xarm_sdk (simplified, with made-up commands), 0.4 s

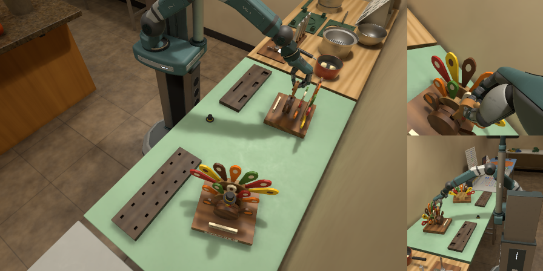R -14 699 206, -2 1 -100, -5 100 2, 11, tips 15 34 124, 20 60 125, 4 59 125. Base. Camera 922 719 920, -54 -28 -80, -47 88 1
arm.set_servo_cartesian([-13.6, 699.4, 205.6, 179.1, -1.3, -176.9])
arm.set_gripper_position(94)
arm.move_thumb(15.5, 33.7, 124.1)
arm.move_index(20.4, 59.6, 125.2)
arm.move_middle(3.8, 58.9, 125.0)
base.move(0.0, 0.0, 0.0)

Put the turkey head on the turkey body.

arm.set_servo_cartesian([-14.6, 699.6, 201.5, 179.1, -1.2, -176.9])
arm.set_gripper_position(0)
arm.move_thumb(17.4, 51.9, 117.8)
arm.move_index(20.3, 48.1, 121.5)
arm.move_middle(4.1, 52.8, 122.3)
